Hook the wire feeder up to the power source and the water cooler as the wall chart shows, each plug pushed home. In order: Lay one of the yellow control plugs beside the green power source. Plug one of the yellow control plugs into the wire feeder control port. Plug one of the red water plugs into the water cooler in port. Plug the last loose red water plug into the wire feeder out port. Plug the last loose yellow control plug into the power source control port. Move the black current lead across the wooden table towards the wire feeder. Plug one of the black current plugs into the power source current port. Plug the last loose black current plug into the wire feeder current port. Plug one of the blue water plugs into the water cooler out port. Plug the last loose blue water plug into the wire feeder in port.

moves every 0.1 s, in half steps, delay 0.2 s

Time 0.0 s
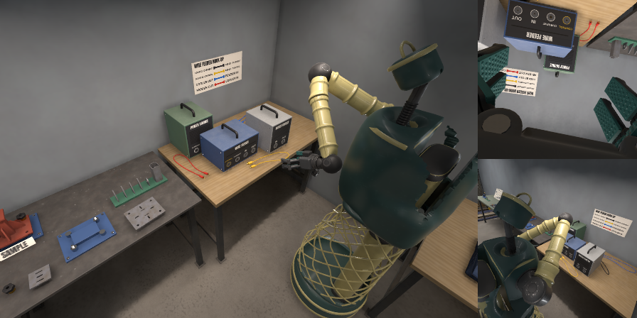C540 R565694478438544565424489435112e601609545

hold
B500500502
B500500507
B500500515
B500500522
R499500498 B500500529
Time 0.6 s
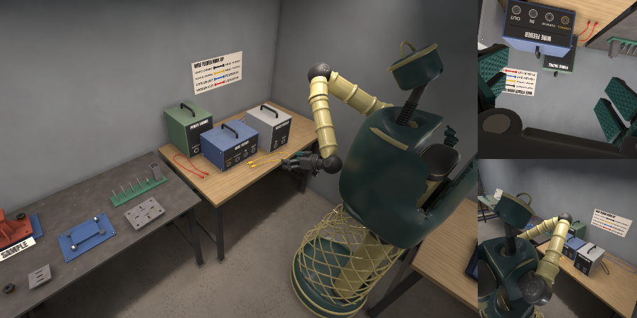C540 R564694476437544564425489434112e600609544

B500500536
R499500498 B500500543
B500500549
B500500555
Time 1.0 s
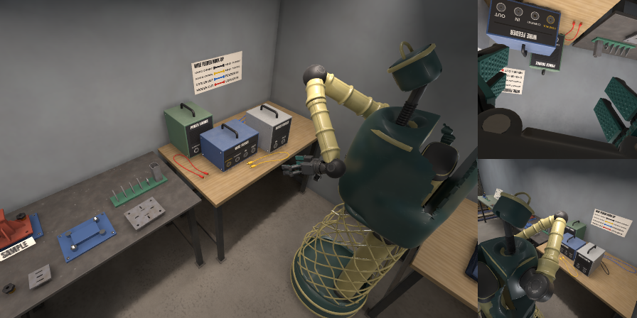C540 R562694465431544557432489427112e593609537

B500500561
B500500565
R501500497 B500500569
B500500573
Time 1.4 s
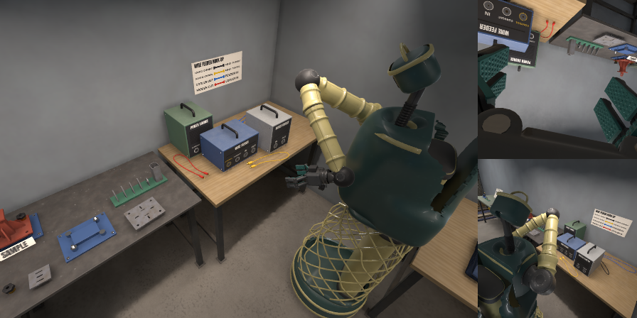C540 R562694444422544544446489417112e580609521

B500500577
B500500579
B500500580
B500500581
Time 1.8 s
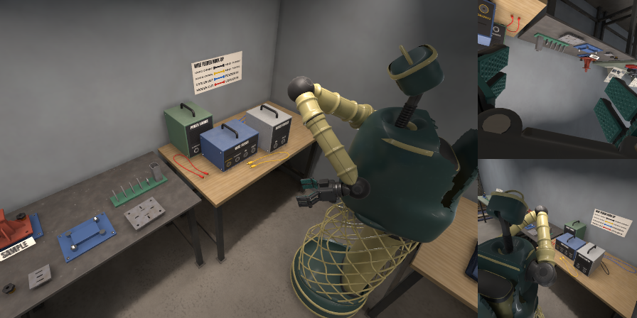C540 R567694417414544526466489406112e567609497

B500500582
B500500582
B500500581
B500500580
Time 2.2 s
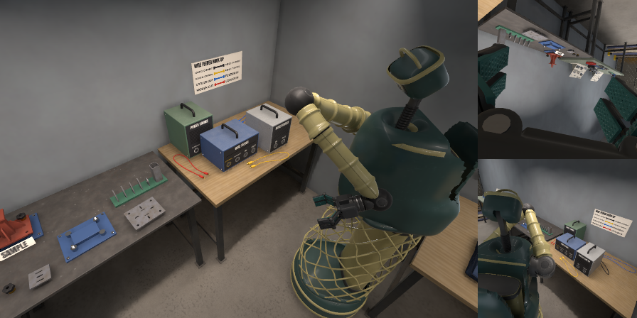C540 R580694391410544503491489401112e559609468

B500500577
B500500574
B500500571
B500500568
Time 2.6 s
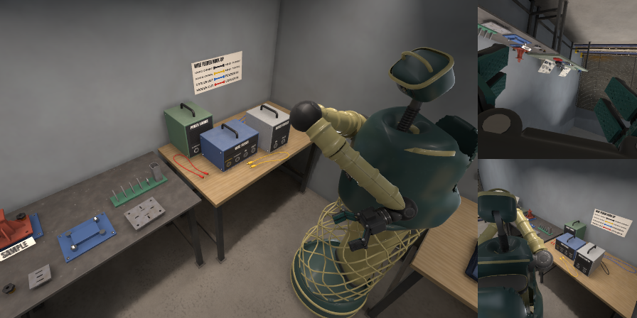C540 R598694368412544482515489402112e559609438

B500500563
B500500557
B500500551
B500500546
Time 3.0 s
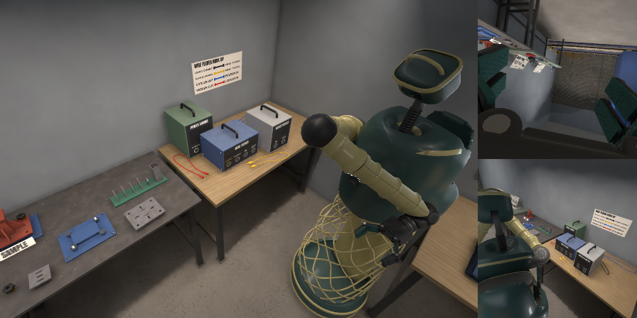C540 R616694354418544464535489407112e565609414

R498500501 B500500540
R498500501 B500500532
B500500525
B500500519
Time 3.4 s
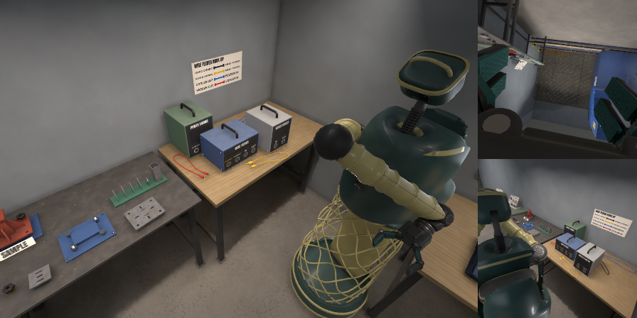C540 R630694346423544453547489412112e571609398

B500500511
R498500501
B504500501
R499498503 B510500500
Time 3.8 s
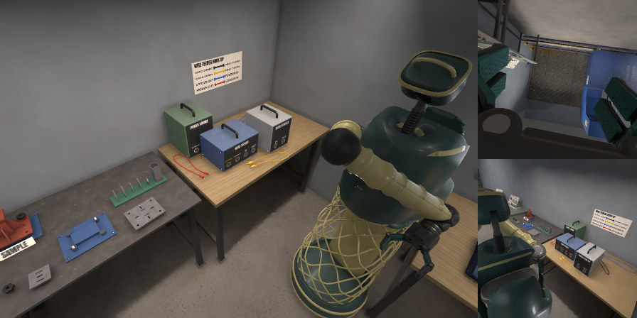C540 R635694344426544450551489415112e575609392

R497500499 B517500499
B524500499
B530500500
B537500500
